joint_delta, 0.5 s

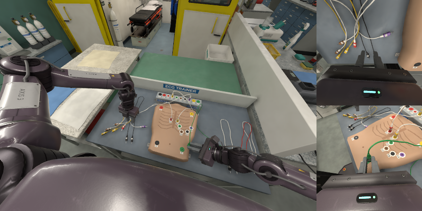R joints 78 80 -125 133 -11 -2 -129, 322 -105 149, 24 72 -65, 94 -35 -3, 12. L joints 95 51 -121 101 -71 6 -48, 400 278 109, -20 3 -98, -12 -99 0, 26. Torso joints 815. Base. Camera 125 17 718, 58 15 -80, 26 -97 0

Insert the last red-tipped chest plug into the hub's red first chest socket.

R369457544457603529415488 L402356423190428685309500 B500500500
